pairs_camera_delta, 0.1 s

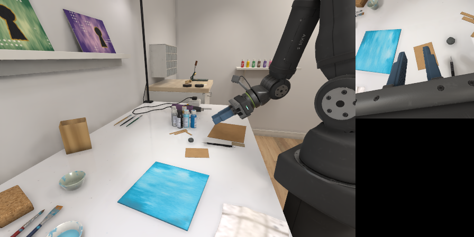R 142 2 619, -83 50 24, 11 -29 95, 32. Camera 1116, -1 -94 -34

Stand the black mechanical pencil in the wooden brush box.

position x=+34 y=+25 z=+43 rotation rx=+0.8 ry=+5.5 rz=-2.0
